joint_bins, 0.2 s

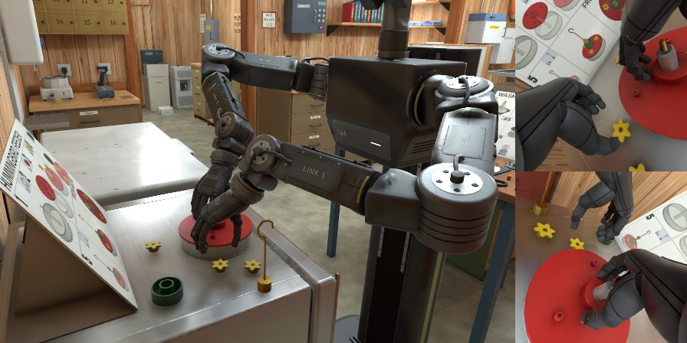R joints 104 35 -121 118 49 -44 72, 481 -46 58, 1 0 -100, 83 56 1, 53, tips 13 8 104, 18 73 105, 3 74 106, -11 68 102, -24 70 92. L joints 70 38 -80 112 46 -69 53, 520 57 62, 0 0 -100, -92 39 0, 44, tips 12 -11 104, 18 -68 105, 3 -68 105, -10 -69 102, -23 -70 92. Torso joints 705. Base. Camera 757 639 443, -45 -82 -35, -88 48 1

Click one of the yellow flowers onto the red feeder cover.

148 139 128 134 156 132 104 200 128 129 129 127 127 128 128 126 128 128 129 128 128 129 128 128 128 128 128 128 128 128 141 128 128 128 128 128 128 128 128 128 128 128 128 128 128 128 128 128 128 128
